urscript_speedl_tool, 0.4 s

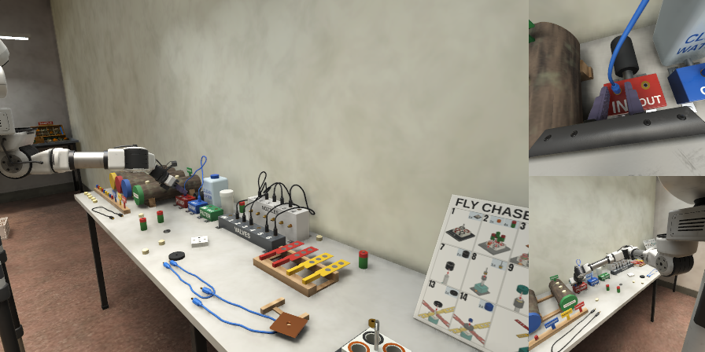R -430 438 1673, 57 70 44, 62 -1 -79, 28. Base. Camera 504, -1 22 98, 100 4 0

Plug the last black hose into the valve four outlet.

speedl(in_tool([0.016, -0.001, -0.158, 0.01, -0.24, 0.01]), a=5)
rq_move(191)
set_base([0.000, 0.000, 0.000])
